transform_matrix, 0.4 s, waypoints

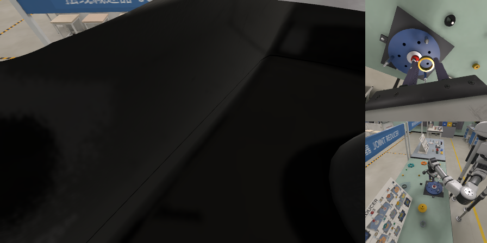R 533 -287 910, -8 0 -100, -2 -100 1, 38. Base. Head -49 54. Camera 217 -55 1416, 38 -44 -81, -76 -65 0
matrix: 0.997 -0.015 -0.077 0.533 -0.015 -1.000 -0.005 -0.287 -0.077 0.006 -0.997 0.910; gripper: 0.038
base: 0.000 0.000 0.000
head: -0.862 0.946

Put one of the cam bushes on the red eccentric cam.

matrix: 0.992 -0.014 -0.129 0.519 -0.014 -1.000 0.002 -0.246 -0.129 0.000 -0.992 0.893; gripper: 0.000
